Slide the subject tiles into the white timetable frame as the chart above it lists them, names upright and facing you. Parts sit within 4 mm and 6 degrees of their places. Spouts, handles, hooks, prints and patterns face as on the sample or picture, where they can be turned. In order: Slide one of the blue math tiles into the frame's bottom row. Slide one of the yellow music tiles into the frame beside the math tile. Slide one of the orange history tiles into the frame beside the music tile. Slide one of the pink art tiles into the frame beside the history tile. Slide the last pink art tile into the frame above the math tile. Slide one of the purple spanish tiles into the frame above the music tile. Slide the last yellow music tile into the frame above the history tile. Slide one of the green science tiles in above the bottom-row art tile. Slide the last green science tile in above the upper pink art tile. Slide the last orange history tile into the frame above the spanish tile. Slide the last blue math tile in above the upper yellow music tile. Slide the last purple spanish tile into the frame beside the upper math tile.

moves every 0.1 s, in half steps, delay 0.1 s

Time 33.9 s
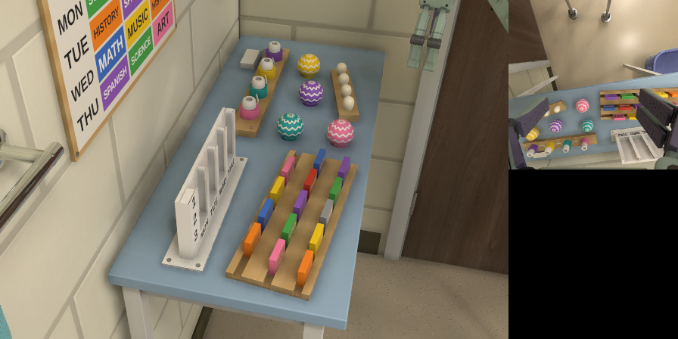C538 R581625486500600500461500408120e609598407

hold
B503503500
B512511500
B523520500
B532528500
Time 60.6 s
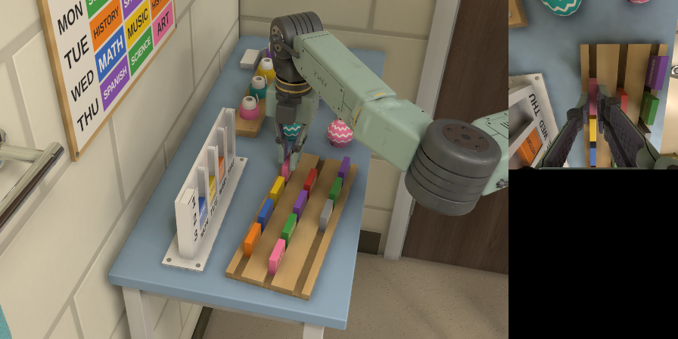C538 R524672479500600500594500465011e569618400

R489404502
R479404502500496500500
R459408506500492500500
R441416508500490500500
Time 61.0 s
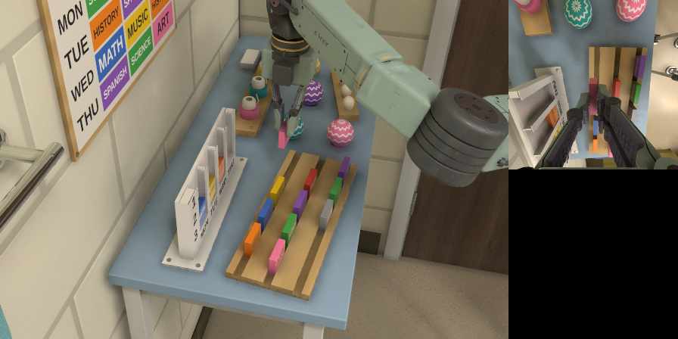C538 R519652479500600500595500469011e568608405

R424434511500490500500
R414450512499490502500
R413476510499492502500
R417500511499494502500
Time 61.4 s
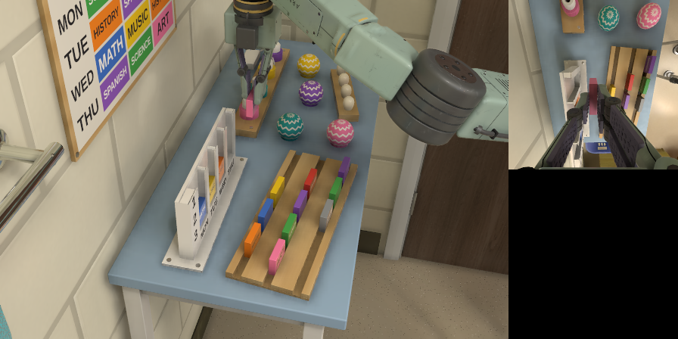C538 R504640482501600500597499475011e564604415

R442522506
R472530502
R490520500
hold
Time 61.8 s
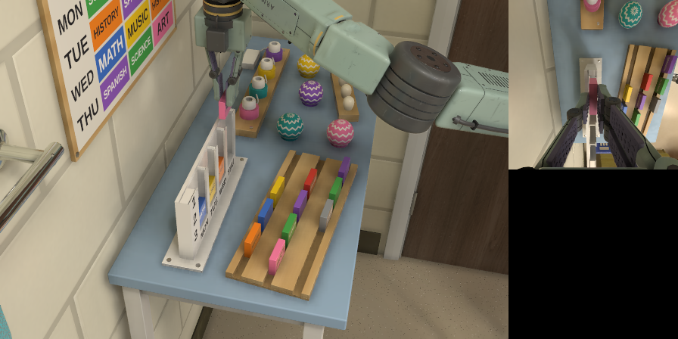C538 R495644483501600500597499477011e559606424

R500502500
hold
R500502500
R500508500
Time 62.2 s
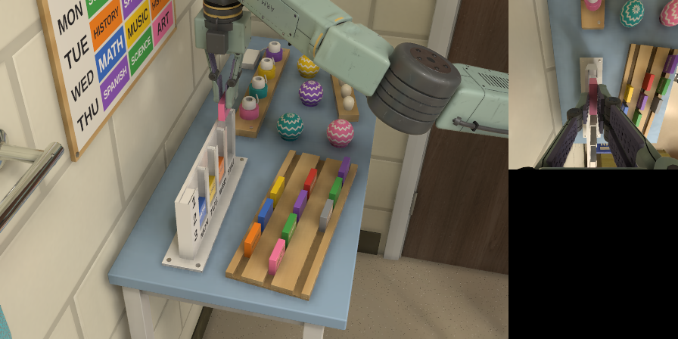C538 R494645483500600500597500477011e559606424

R500518500
R500528500
R500532500
R500530500
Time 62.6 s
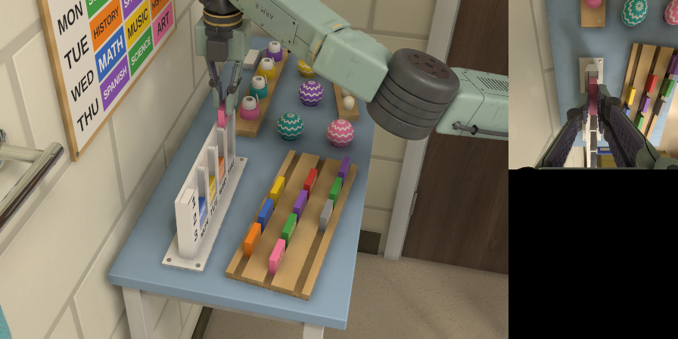C538 R494650483500600500597500477011e559609423

R500524500500500500518
R500516500
hold
R501502498
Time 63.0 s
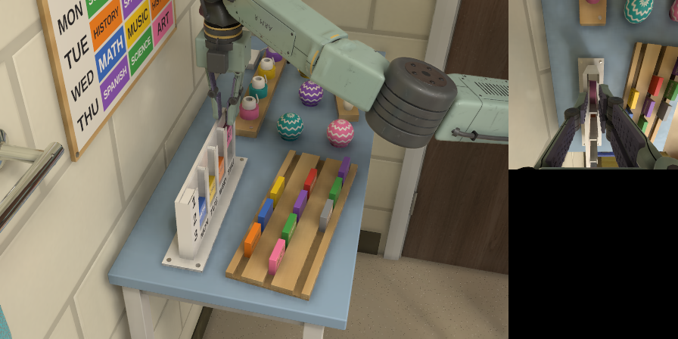C538 R494654483500600500597500476024e558610422

hold
R500500500
hold
hold
hold
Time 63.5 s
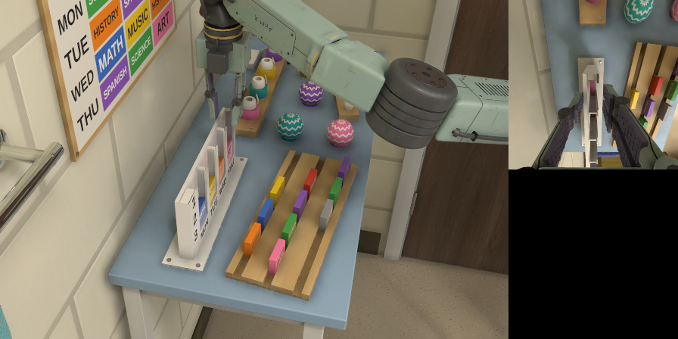C538 R494654483500600500597500477029e558610422

R501486496
R505474486
R517468458
R527474429
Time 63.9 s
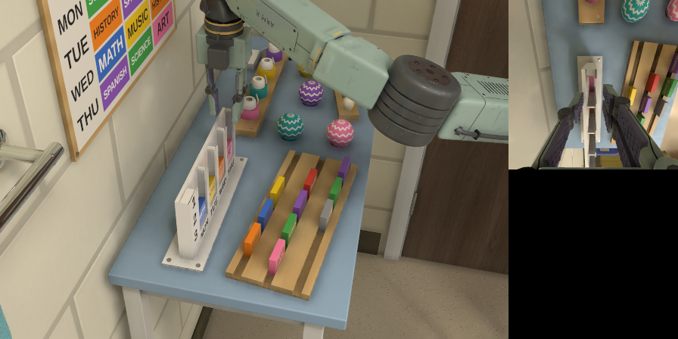C538 R496649479500600500597500476029e560608419

R535490407502502501500
R537508404500504500500
R537520404498506499500
R536526401
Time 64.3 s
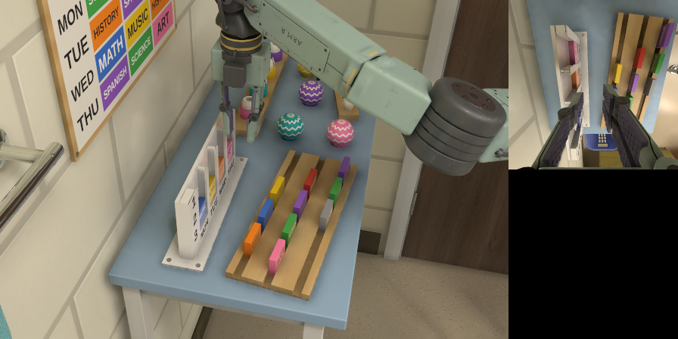C538 R504650459499600500597501474029e571609402

R536532401501504498500
R535536407501506498500
R535540410498506499500
R534544412498506499500
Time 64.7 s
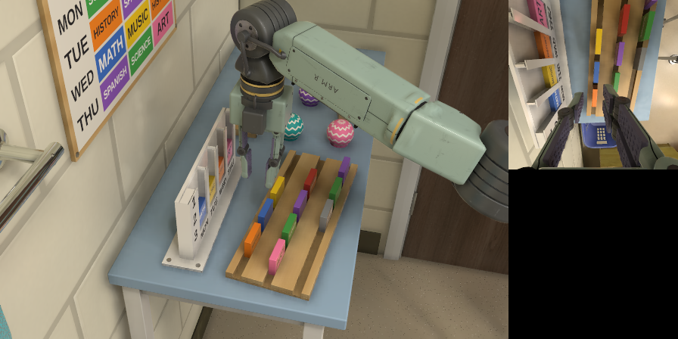C538 R511657438499600500596501470029e584615387

R532554418
R525560432501504498500
R514552459
R508538481498502499500
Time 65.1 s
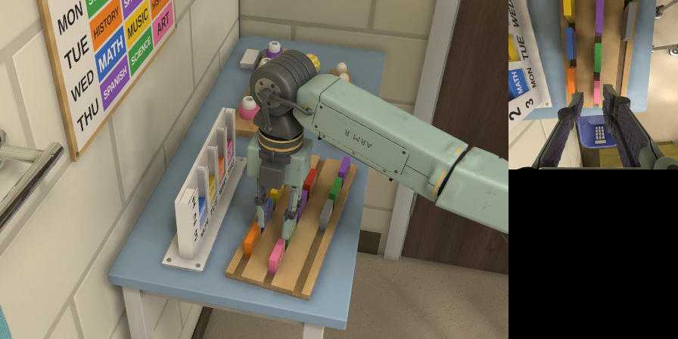C538 R517669424500600501595500468029e594622378

R502520497
R500506500
hold
hold
R500514500500502500500
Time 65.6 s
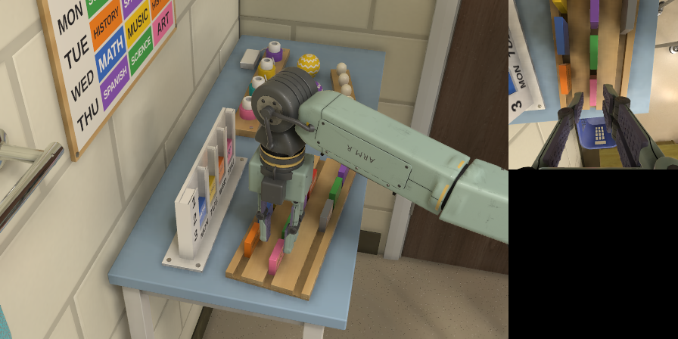C538 R517672423500600500594500467029e594623378

R500526500
R501532498500502500500
R501528498500500500471
R500518500
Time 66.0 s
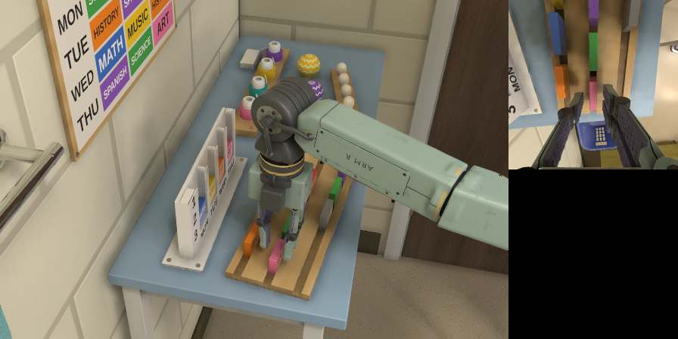C538 R517677423500600500594500466029e595626377

R498508499
R500504500
hold
hold
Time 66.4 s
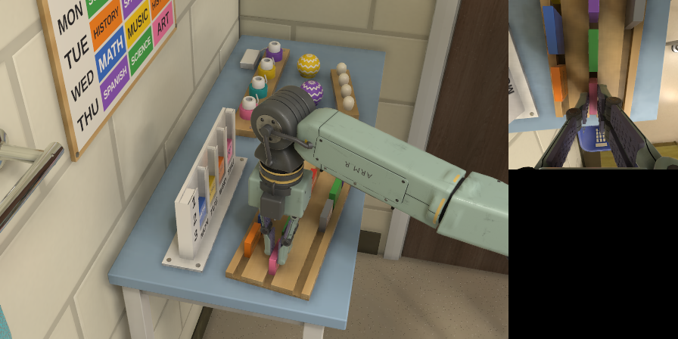C538 R517679423500600500594500466012e595626377

hold
hold
hold
R500486500
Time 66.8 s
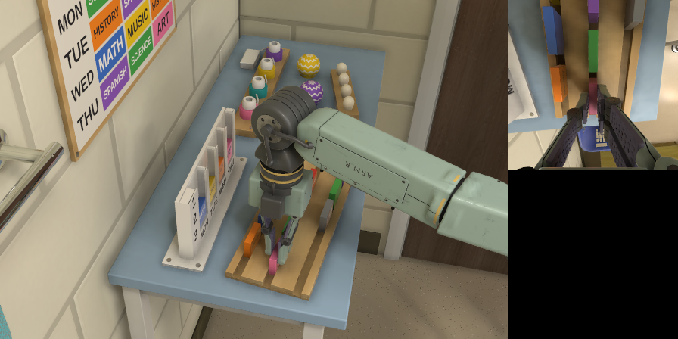C538 R517679423500600500594500466011e595626377

R500466500
R500434500
R497412501
R484400509500498500500e489426524
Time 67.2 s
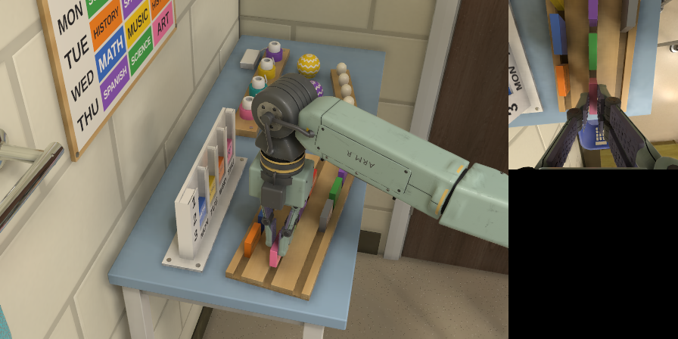C538 R517671423500600500594500466011e595623378

R466402518500496500500e474420538
R445414530500494500500
R427426539500492500500
R418440545500490500500
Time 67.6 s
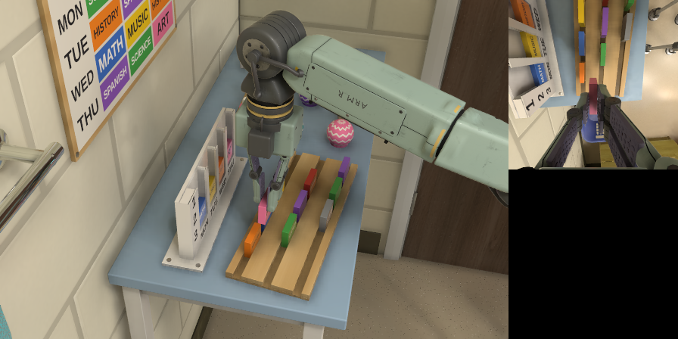C538 R508649428500600500595500470011e584607390

R415454546499490502500
R413476545498492503500
R418500541499494502500
R442520531
